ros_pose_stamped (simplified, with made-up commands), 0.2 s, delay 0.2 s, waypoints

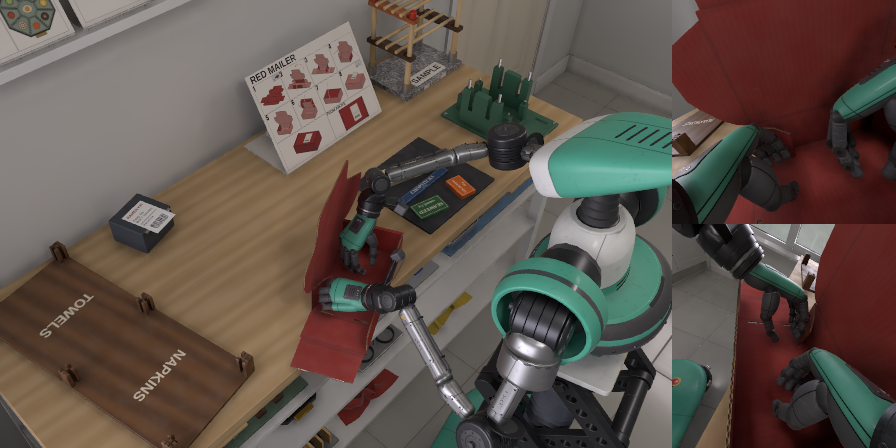R 500 36 22, -26 -6 -96, 28 95 -13, 20, tips 15 30 124, 21 64 125, 4 66 125, -12 65 122, -27 67 110. L 500 152 23, 35 -32 -88, -90 -38 -22, 34, tips 15 -22 124, 21 -70 125, 4 -72 125, -13 -72 122, -27 -74 109. Base. Camera -58 1030 1330, 38 -59 -71, -84 -55 0
right_pose: {position: {x: 0.5001, y: 0.0360, z: 0.0223}, orientation: {x: -0.151, y: -0.979, z: 0.050, w: 0.124}}
right_gripper: {position: 0.0203}
right_thumb: {thumb_x: 0.0148, thumb_y: 0.0295, thumb_z: 0.1242}
right_index: {index_x: 0.0214, index_y: 0.0641, index_z: 0.1250}
right_middle: {middle_x: 0.0040, middle_y: 0.0657, middle_z: 0.1254}
right_ring: {ring_x: -0.0124, ring_y: 0.0652, ring_z: 0.1216}
right_little: {little_x: -0.0269, little_y: 0.0668, little_z: 0.1096}
left_pose: {position: {x: 0.4996, y: 0.1519, z: 0.0234}, orientation: {x: 0.794, y: -0.556, z: 0.243, w: 0.032}}
left_gripper: {position: 0.0339}
left_thumb: {thumb_x: 0.0150, thumb_y: -0.0219, thumb_z: 0.1240}
left_index: {index_x: 0.0213, index_y: -0.0701, index_z: 0.1254}
left_middle: {middle_x: 0.0041, middle_y: -0.0715, middle_z: 0.1255}
left_ring: {ring_x: -0.0127, ring_y: -0.0722, ring_z: 0.1216}
left_little: {little_x: -0.0271, little_y: -0.0740, little_z: 0.1091}
base: {forward: 0.0000, left: 0.0000, turn_left: 0.000}

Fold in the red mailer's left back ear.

right_pose: {position: {x: 0.4972, y: 0.0324, z: 0.0082}, orientation: {x: -0.150, y: -0.978, z: 0.061, w: 0.131}}
right_gripper: {position: 0.0233}
right_thumb: {thumb_x: 0.0156, thumb_y: 0.0293, thumb_z: 0.1241}
right_index: {index_x: 0.0214, index_y: 0.0641, index_z: 0.1249}
right_middle: {middle_x: 0.0036, middle_y: 0.0711, middle_z: 0.1284}
right_ring: {ring_x: -0.0138, ring_y: 0.0738, ring_z: 0.1248}
right_little: {little_x: -0.0274, little_y: 0.0669, little_z: 0.1095}
left_pose: {position: {x: 0.5014, y: 0.1523, z: 0.0205}, orientation: {x: 0.796, y: -0.556, z: 0.239, w: 0.031}}
left_gripper: {position: 0.0350}
left_thumb: {thumb_x: 0.0152, thumb_y: -0.0211, thumb_z: 0.1240}
left_index: {index_x: 0.0216, index_y: -0.0701, index_z: 0.1255}
left_middle: {middle_x: 0.0041, middle_y: -0.0727, middle_z: 0.1254}
left_ring: {ring_x: -0.0127, ring_y: -0.0730, ring_z: 0.1217}
left_little: {little_x: -0.0270, little_y: -0.0739, little_z: 0.1091}
base: {forward: 0.0001, left: -0.0001, turn_left: 0.000}
